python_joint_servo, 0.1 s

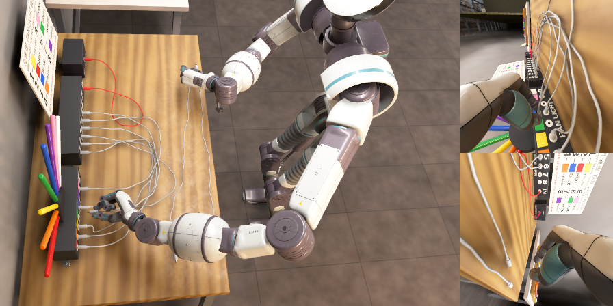R joints 21 31 -47 126 -49 -115 16, 464 -272 87, -5 -87 -50, 99 -12 11, 6, tips 21 39 153, 24 77 155, 9 54 93. L joints 80 57 -97 78 13 21 -5, 834 339 82, 86 -8 -51, 2 99 -11, 0, tips 18 -43 153, 25 -70 156, 9 -56 78. Torso joints 540. Base. Camera 693 1027 1608, -19 -50 -85, -98 13 15
right.servo_j([0.363, 0.535, -0.823, 2.194, -0.847, -2.001, 0.274])
right.gripper.move(0.006)
right.move_thumb(0.021, 0.039, 0.153)
right.move_index(0.024, 0.077, 0.155)
right.move_middle(0.009, 0.054, 0.093)
left.servo_j([1.397, 1.003, -1.696, 1.369, 0.227, 0.366, -0.080])
left.gripper.move(0.000)
left.move_thumb(0.018, -0.043, 0.153)
left.move_index(0.025, -0.070, 0.156)
left.move_middle(0.009, -0.056, 0.078)
torso.move(0.540)
base.move(0.000, 0.000, 0.000)

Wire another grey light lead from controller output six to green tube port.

right.servo_j([0.362, 0.535, -0.823, 2.195, -0.846, -2.001, 0.275])
right.gripper.move(0.005)
right.move_thumb(0.021, 0.039, 0.154)
left.servo_j([1.413, 1.016, -1.703, 1.398, 0.221, 0.350, -0.068])
left.move_thumb(0.023, -0.055, 0.150)
left.move_index(0.027, -0.058, 0.152)
left.move_middle(0.009, -0.057, 0.078)
